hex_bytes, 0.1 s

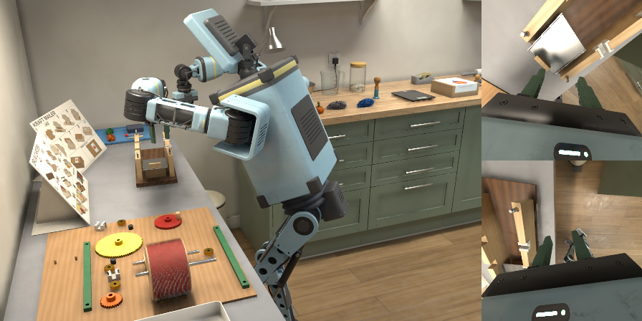R -277 605 2179, 0 100 0, 84 0 54, 38. L -354 609 1872, 0 100 0, 65 1 76, 62. Base. Camera 1620, -1 36 93, 100 4 0

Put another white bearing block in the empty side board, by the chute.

800800800800800800A6B8008008008008008006EE7FB813815
